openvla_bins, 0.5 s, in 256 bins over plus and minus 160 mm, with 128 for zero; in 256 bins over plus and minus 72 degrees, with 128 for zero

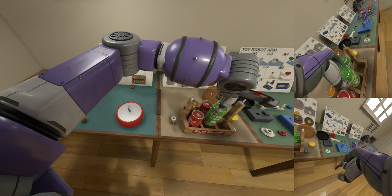R 498 159 141, 0 72 69, 75 -45 47, 22, tips 15 28 125, 23 65 125, 6 65 125, -10 40 66. L 304 43 410, -1 72 70, -76 45 -47, 46, tips 15 -14 125, 24 -75 125, 6 -75 126, -10 -43 56. Base. Head 29 44. Camera 481, 0 -72 -69

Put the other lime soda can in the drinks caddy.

128 128 128 128 128 128 57 128 128 128 128 128 128 128 128 128 128 128 128 128 141 141 128 127 129 84 128 128 128 128 128 128 128 128 128 128 128 128 128 128 128 128 128
